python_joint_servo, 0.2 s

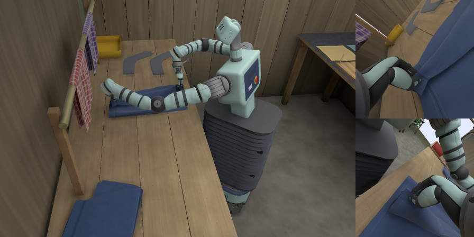R joints 93 28 -63 95 134 -86 -22, 395 90 886, 0 0 -100, -63 77 0, 0, tips 14 40 101, 18 49 105, 2 44 105. L joints 65 52 -7 47 105 -100 -24, 663 417 848, 0 -1 -100, -70 71 -1, 0, tips 15 -38 101, 17 -51 105, 2 -46 104. Torso joints 148. Base. Camera -335 1385 1893, 37 -66 -66, -85 -52 4
right.servo_j([1.616, 0.488, -1.102, 1.662, 2.331, -1.503, -0.386])
right.gripper.move(0.000)
right.move_thumb(0.014, 0.040, 0.101)
right.move_index(0.018, 0.049, 0.105)
right.move_middle(0.002, 0.044, 0.105)
left.servo_j([1.142, 0.908, -0.117, 0.813, 1.840, -1.745, -0.417])
left.gripper.move(0.000)
left.move_thumb(0.015, -0.038, 0.101)
left.move_index(0.017, -0.051, 0.105)
left.move_middle(0.002, -0.046, 0.104)
torso.move(0.148)
base.move(0.000, 0.000, 0.000)

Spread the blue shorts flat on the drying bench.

right.servo_j([1.568, 0.496, -1.113, 1.656, 2.298, -1.498, -0.425])
right.move_thumb(0.018, 0.064, 0.085)
right.move_index(0.016, 0.024, 0.092)
right.move_middle(0.004, 0.034, 0.098)
left.servo_j([1.138, 0.897, -0.117, 0.798, 1.826, -1.727, -0.437])
left.move_thumb(0.017, -0.064, 0.085)
left.move_index(0.017, -0.027, 0.093)
left.move_middle(0.004, -0.036, 0.098)
